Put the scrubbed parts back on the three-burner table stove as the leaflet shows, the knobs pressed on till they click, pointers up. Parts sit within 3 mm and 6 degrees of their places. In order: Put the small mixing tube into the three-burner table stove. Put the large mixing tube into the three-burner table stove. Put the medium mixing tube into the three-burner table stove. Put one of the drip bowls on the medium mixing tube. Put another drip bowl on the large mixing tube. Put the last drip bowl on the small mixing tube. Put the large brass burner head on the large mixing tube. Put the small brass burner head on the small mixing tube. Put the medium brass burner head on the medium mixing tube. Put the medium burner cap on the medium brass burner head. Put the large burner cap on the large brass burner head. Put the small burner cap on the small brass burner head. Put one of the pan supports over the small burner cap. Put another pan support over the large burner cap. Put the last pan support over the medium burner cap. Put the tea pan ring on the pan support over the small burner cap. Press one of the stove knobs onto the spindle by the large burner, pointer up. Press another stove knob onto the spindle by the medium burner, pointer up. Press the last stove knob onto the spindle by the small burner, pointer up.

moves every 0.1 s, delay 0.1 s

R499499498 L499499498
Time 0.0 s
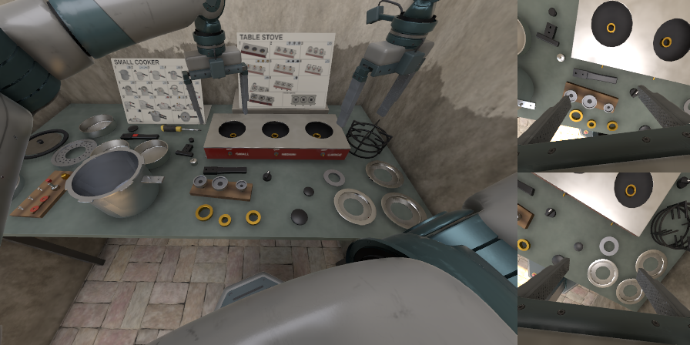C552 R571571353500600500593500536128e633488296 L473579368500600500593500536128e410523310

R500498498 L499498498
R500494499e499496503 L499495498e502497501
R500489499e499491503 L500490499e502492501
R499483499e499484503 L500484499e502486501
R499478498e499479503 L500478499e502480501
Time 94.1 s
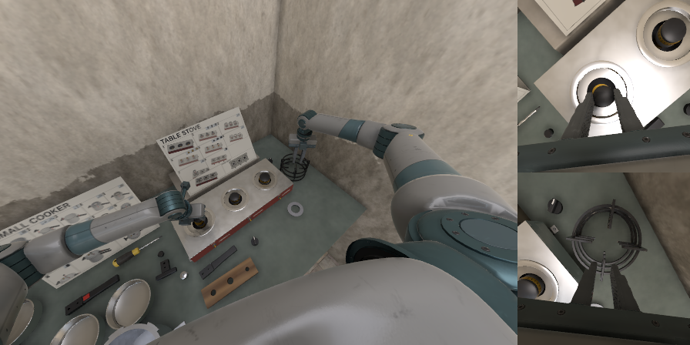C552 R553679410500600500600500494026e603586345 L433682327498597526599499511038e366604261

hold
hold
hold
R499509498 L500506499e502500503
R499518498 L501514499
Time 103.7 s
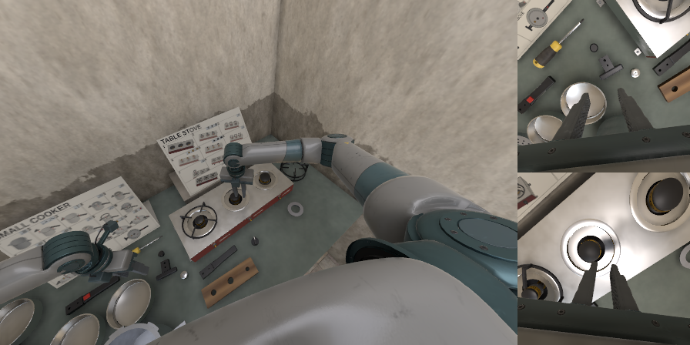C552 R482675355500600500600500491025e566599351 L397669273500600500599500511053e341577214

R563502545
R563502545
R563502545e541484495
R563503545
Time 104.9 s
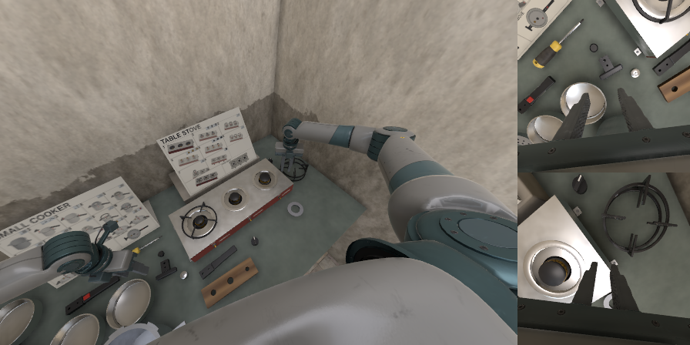C552 R541682401500600499600500493025e601588346 L397669273500600500599500511053e340577214

R541517529501500500500
R525513518
hold
hold
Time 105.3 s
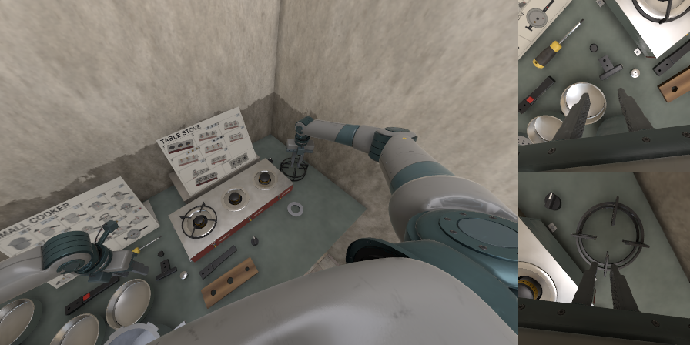C552 R552687409500600499600500493025e600589345 L397669273500600500599500511053e340577214

R502499500
hold
R501499499
R501501499
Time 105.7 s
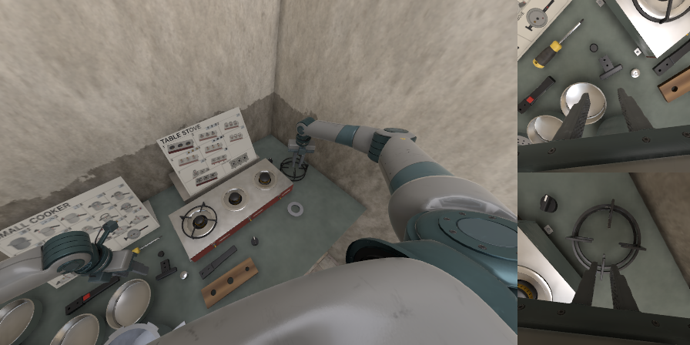C552 R553687410500600500600500493025e600589345 L397669273500600500599500511053e340577214

R501510499
R500520499
R500525499
R500525499
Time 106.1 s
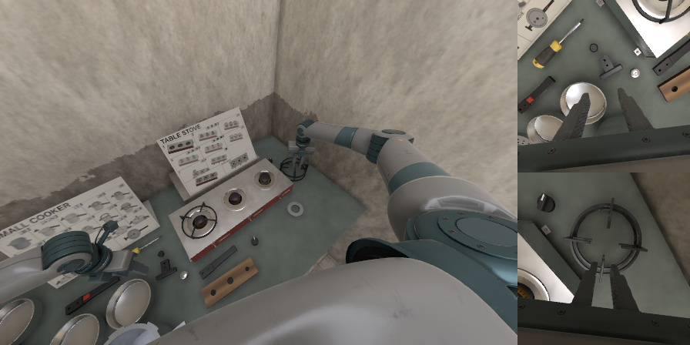C552 R553692410500600500600500493025e598592345 L397669273500600500599500511053e340577214

R500519499
hold
R500505499
hold
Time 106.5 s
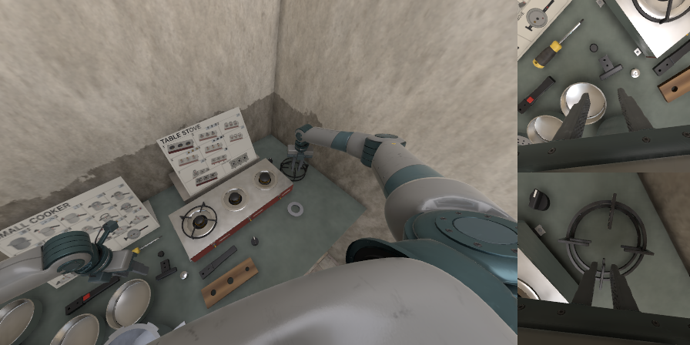C552 R553697410500600500600500493025e596594345 L397669273500600500599500511053e340577214

hold
hold
R500499499500500500475
hold
hold
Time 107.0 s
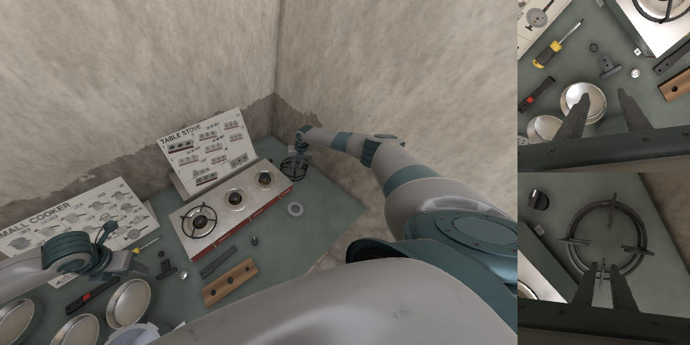C552 R553697410500600500600500493007e596595345 L397669273500600500599500511053e340577214

hold
R501496499
R500484498
R497468497
R489452493e515477503
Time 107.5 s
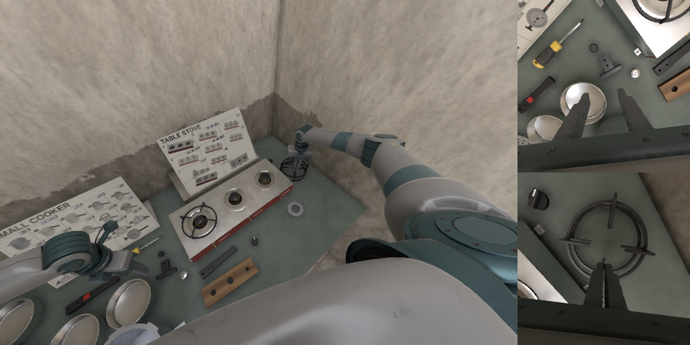C552 R553697410500600500600500493005e596594345 L397669273500600500599500511053e340577214

R480444486501501500500e515474504
R468447476e510477505
R457457469500501500500
R447469463
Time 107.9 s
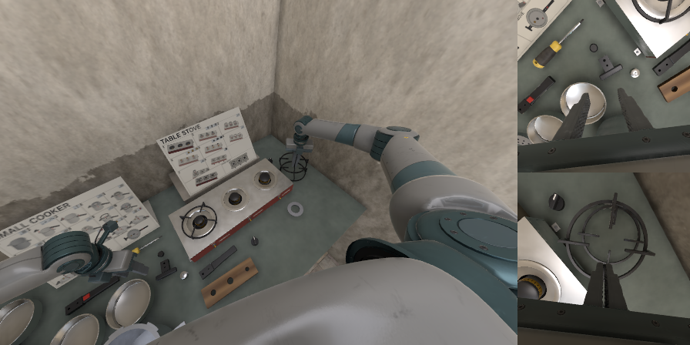C552 R548682407501600501600500492005e602587345 L397669273500600500599500511053e340577214

R442478460499501501500
R440486459500502501500
R439491458
R440495458500502500500e470510509
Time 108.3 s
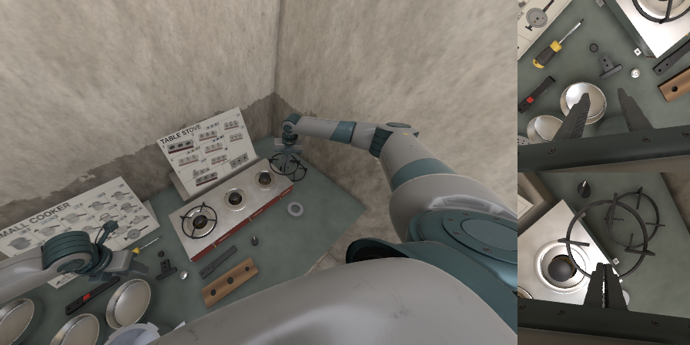C552 R529673394500600500600500491005e598587347 L397669273500600500599500511053e340577214

R441499458e465511510
R450505464e468513507
R461510472e472512505
R476509482
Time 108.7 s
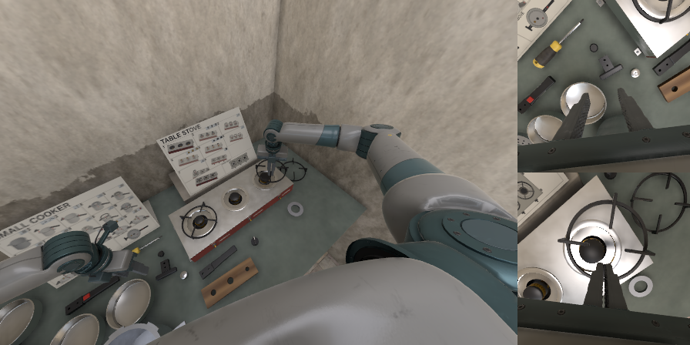C552 R514673383501600500599499490005e590589350 L397669273500600500599500511053e341577214

hold
hold
hold
hold
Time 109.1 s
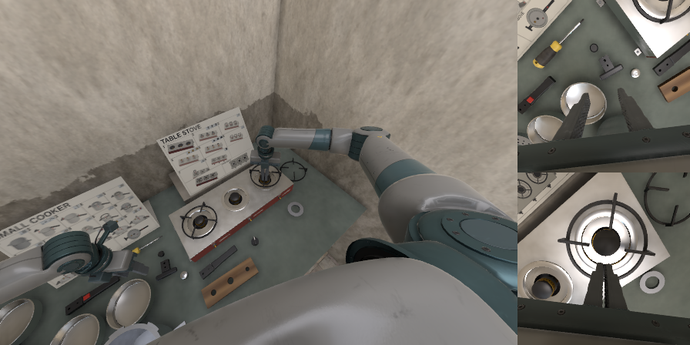C552 R508676378500600500599500489005e586591350 L397669273500600500599500511053e341577214

hold
hold
R501507500
R501515500
R501520500
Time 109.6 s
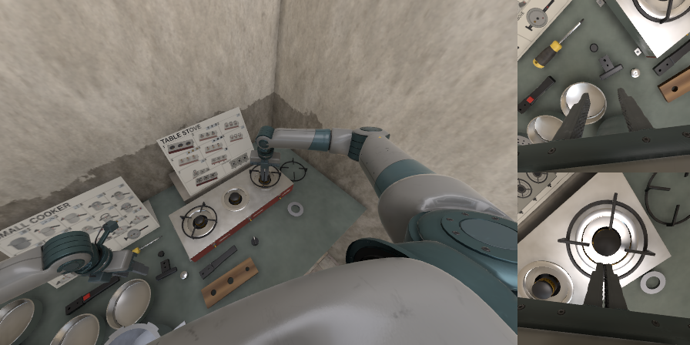C552 R507678379500600500599500490005e586592350 L397669273500600500599500511053e341577214

R501519500
R501516500
R501513499
R501508499
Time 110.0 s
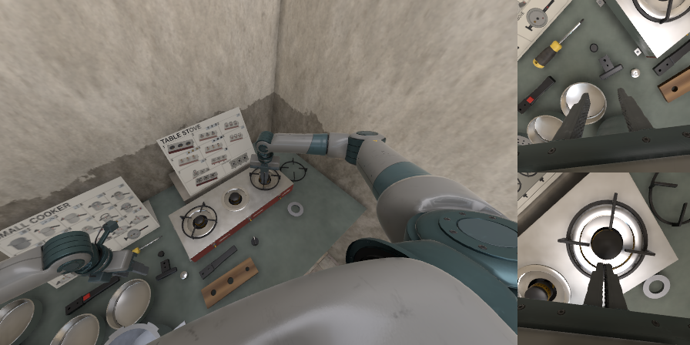C552 R507684379500600500599500490005e584595349 L397669273500600500599500511053e341577214

R501504499501500500520
hold
R501501499
hold
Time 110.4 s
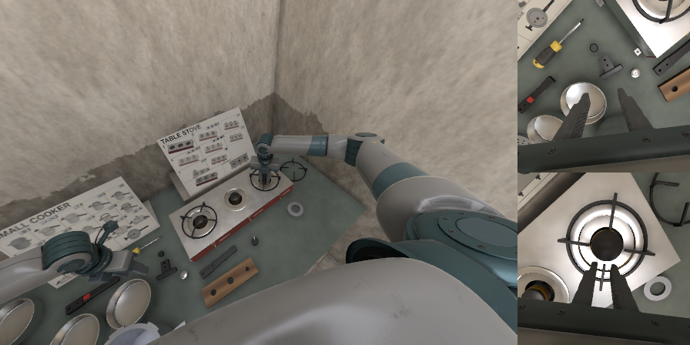C552 R507685379500600500599500490025e584596349 L397669273500600500599500511053e341577214

R501499499
R501494499
R502487500
R506476503
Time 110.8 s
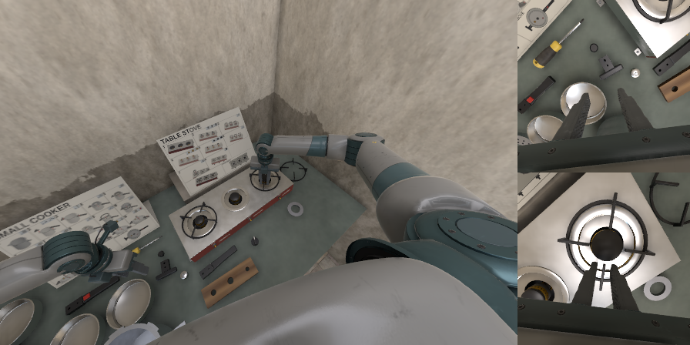C552 R508685379500600500599500490025e584596348 L397669273500600500599500511053e341577214

R514468508
R529469518
R542477527500499501500e527480499
R553487534e529482497
